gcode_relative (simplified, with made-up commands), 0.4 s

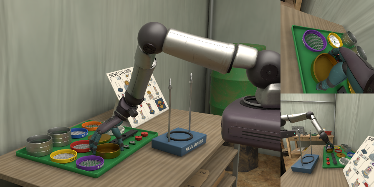R 629 23 29, 0 0 -100, 71 70 0, 95, tips 16 -9 123, 21 101 125, 3 101 125, -13 97 122, -28 96 107. Base. Camera -113 1058 551, 48 -84 -23, -87 -50 0

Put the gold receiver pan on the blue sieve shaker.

G91 G1 X0.0 Y-0.4 Z29.1 A0.0 B0.0 C0.0 S81.0
M100 (thumb) 0.5 6.6 1.5
M100 (index) 0.4 -5.0 -2.2
M100 (middle) 0.9 -6.1 -1.0
M100 (ring) 0.7 0.0 -0.6
M100 (little) -0.1 -5.3 1.9
